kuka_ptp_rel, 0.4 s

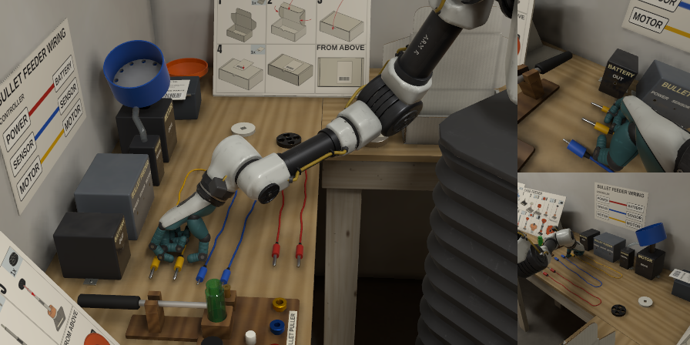R joints -5 29 88 13 -45 55, 446 -434 4, 22 25 -94, 75 -66 0, 12, tips 17 28 106, 17 66 107, 6 43 74, -10 40 66, -21 39 60. Torso joints 426. Base. Camera 883 451 809, -49 -69 -53, -80 59 -4

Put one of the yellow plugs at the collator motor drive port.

PTP_REL {A1 0.71, A2 -1.14, A3 -2.52, A4 -0.41, A5 1.76, A6 -1.01}
GRIP(12.6)
